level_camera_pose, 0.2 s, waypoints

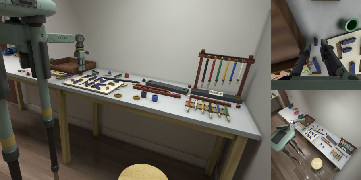R -443 377 1411, 0 100 0, 76 0 -65, 29. Base. Camera 1243, 3 36 93, 100 -8 0
R389594603500600500576500435029 B500500500

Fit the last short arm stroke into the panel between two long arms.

R389596603
